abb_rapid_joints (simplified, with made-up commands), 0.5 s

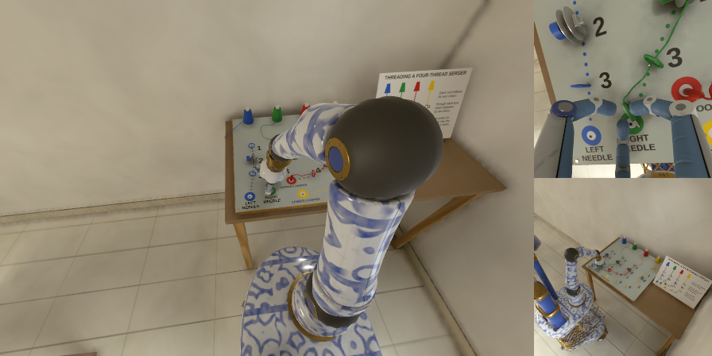R joints -16 8 -6 129 10 24 135, 462 86 804, 31 11 -94, -63 -72 -29, 21, tips 0 -19 132, 16 9 133, -16 9 133. Torso joints 367. Base. Head -6 51. Camera 15 142 1386, 62 -7 -78, -11 -99 0
MoveAbsJ [-15.8,8.2,-5.9,129.4,9.5,23.7,134.7], v10, fine, tool0;
g_MoveTo 21.3;
Set_thumb [0.0,-18.6,132.4];
Set_index [16.3,9.0,132.8];
Set_middle [-16.4,9.2,132.9];
Set_torso [367.4];
Set_base [0.0,0.0,0.0];
Set_head [-6.5,51.4];

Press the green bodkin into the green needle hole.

MoveAbsJ [-14.2,10.8,-3.6,123.6,5.2,33.1,118.8], v50, fine, tool0;
Set_index [16.9,8.8,132.6];
Set_middle [-16.6,9.1,132.7];
Set_base [-0.2,0.0,0.0];
Set_head [-6.4,51.4];
